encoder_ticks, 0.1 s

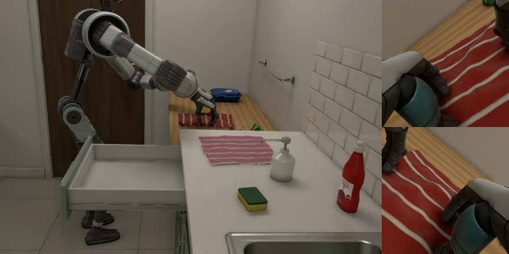R joints 73 66 -85 121 22 -67 87, 604 -306 823, 2 -1 -100, 96 -26 2, 45, tips 21 25 153, 30 90 155, 6 90 155. L joints 57 15 -57 98 19 -72 34, 684 -136 825, 3 -2 -100, -89 45 -3, 44, tips 21 -26 153, 30 -90 154, 6 -91 154. Torso joints 507. Base. Camera -367 -2105 1503, 41 85 -33, 91 -42 5
2879,2796,1077,3419,2297,1283,3041,45,21,25,153,30,90,155,6,90,155,2691,2214,1399,3158,2260,1225,2432,44,21,-26,153,30,-90,154,6,-91,154,507,0,0,2048

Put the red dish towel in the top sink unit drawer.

2875,2794,1077,3415,2293,1286,3043,45,21,25,153,30,90,155,6,90,155,2689,2214,1399,3155,2258,1230,2432,44,21,-26,153,30,-90,154,6,-90,154,507,0,0,2048
